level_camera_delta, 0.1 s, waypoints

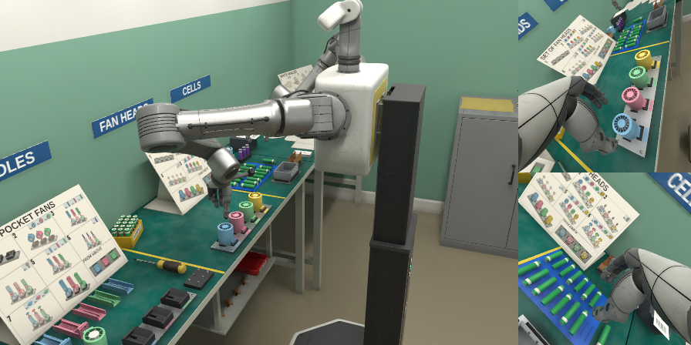R -30 694 1988, -1 100 0, -99 -1 14, 56, tips 13 15 134, 25 87 136, 7 87 136, -11 43 71. L -147 715 1349, 0 100 1, 38 1 -93, 70, tips 12 -8 133, 25 -93 135, 7 -94 135, -11 -43 71. Base. Camera 863, -1 40 92, 100 4 0

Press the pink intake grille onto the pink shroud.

R500500500500500500501t500500500i500500500m500499500r500500499 L492488477499499500501t500500500i500499501m500500500r500500500 B500501500
